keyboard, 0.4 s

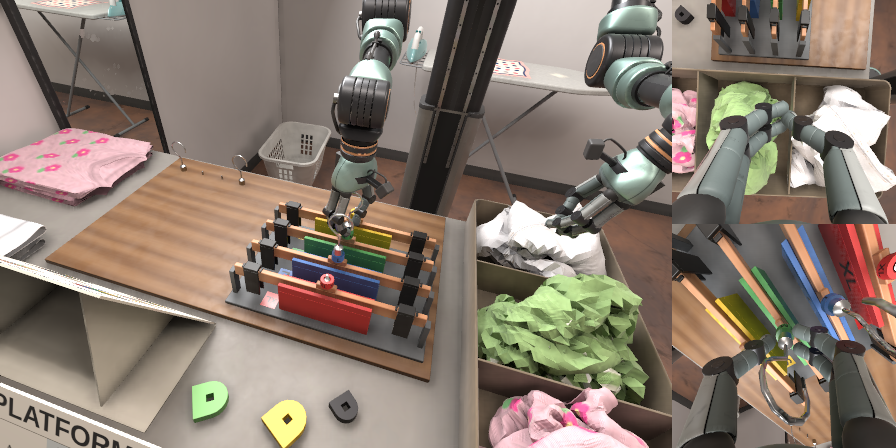R 54 431 519, 0 100 0, -75 0 -67, 19, tips 0 -18 146, 12 17 147, -12 18 147. L 394 350 446, -40 91 11, 28 1 96, 0, tips 0 6 144, 12 -3 146, -12 -3 146. Base. Camera 1397, 4 64 76, 100 -6 0

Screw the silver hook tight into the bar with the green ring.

R> a1 w1 q49 x1
